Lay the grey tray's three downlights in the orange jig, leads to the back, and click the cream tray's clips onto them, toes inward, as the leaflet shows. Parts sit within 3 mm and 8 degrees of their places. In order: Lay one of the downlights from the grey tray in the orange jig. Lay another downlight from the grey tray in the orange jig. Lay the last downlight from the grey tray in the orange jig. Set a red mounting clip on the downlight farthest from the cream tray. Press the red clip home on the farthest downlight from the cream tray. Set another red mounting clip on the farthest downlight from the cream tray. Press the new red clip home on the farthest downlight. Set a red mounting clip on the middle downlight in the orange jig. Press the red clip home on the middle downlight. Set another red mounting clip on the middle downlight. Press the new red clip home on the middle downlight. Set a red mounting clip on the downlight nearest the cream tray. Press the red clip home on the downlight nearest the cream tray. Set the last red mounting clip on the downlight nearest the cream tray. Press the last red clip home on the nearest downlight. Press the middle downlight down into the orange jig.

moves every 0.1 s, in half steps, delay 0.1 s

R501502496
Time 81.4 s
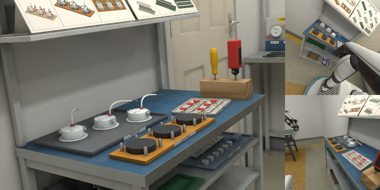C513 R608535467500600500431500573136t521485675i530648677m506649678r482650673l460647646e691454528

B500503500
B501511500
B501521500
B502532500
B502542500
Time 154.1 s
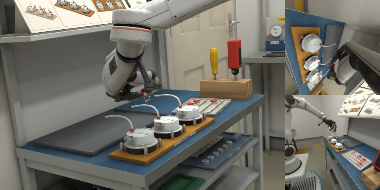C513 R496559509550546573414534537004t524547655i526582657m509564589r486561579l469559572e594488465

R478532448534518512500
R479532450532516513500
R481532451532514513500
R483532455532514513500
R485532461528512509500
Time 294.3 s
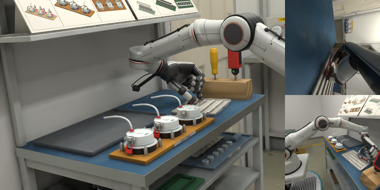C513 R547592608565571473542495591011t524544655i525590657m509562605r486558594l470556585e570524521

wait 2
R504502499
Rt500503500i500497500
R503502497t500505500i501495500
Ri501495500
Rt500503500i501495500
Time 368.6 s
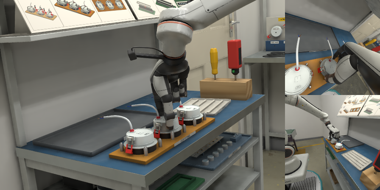C513 R510581519502600496485505599050t521517677i521616678m509562602r486558590l470556581e618483471

Rm500500502r500500502l500500502
Rt500497500i500503500r500500502l500500502
R502496499t500492499i500508500m500500501
R502488499l501499501
R504484499l501499501
R504482499t500498500
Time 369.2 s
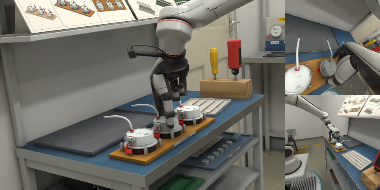C513 R510579519502600496485505599061t521510676i521623678m509562605r486557594l470556584e618483471

R502472499
R502458499500498500500
R507448502500496500500
R513446508500494500500
R526458521499486503500
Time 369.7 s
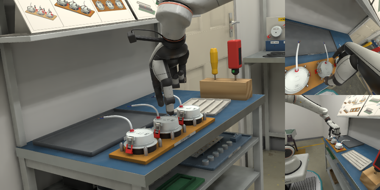C513 R511569519502600496483505598063t521509676i521624678m509562605r486557594l470555584e622483470

R539472533497476505500
R548482543498468507500
R551488546499466509500
R553490545497466509500
R553490545499468509500
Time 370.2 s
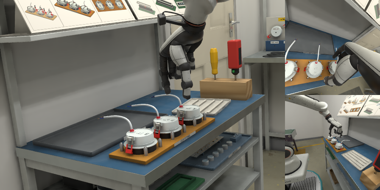C513 R521563529498600493458506590063t521509676i521624678m509562605r486557594l470555584e636484465

R553490545501468508500
R553492545501470508500
R551492544501472508500
R548492541501472508500
R538492531500476506500
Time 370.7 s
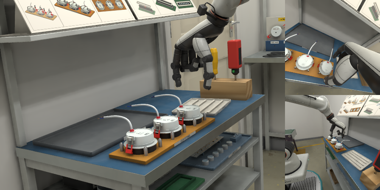C513 R534560541493599490432503574063t521509676i521624678m509562605r486557594l470555584e642486454

R527496523501484504500
R516500511501492504500
R508500504501496502500
hold
hold
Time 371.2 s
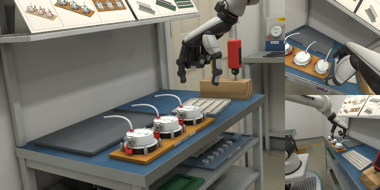C513 R538559545490599489424500565063t521509676i521624678m509562605r486557594l470555584e639486451

hold
hold
hold
hold
hold
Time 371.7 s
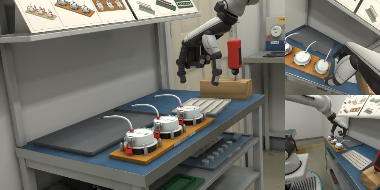C513 R538559545491599489425500566063t521509676i521624678m509562605r486557594l470555584e639486451

hold
hold
hold
hold
hold
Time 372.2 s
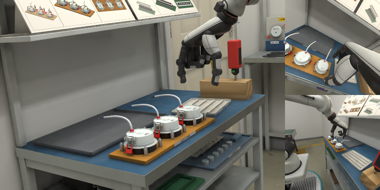C513 R538559545491599489425500566063t521509676i521624678m509562605r486557594l470555584e639486451

done
